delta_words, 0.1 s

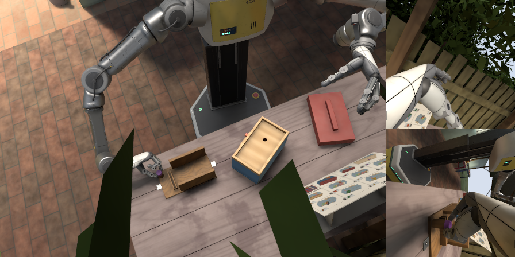R -304 1345 451, 58 71 -41, 61 -4 79, 9, tips 15 32 134, 17 68 135, 6 47 79, -11 43 70. L 326 811 477, -74 30 -60, -59 13 79, 104, tips 9 10 133, 25 -112 135, 6 -113 135, -11 -113 131. Base. Camera 1405, -10 90 43, 99 11 0

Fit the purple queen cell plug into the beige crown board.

R up 2 close 9t501512496i502489496m500500497r500500497 L right 0 tipaway 0 B500500500
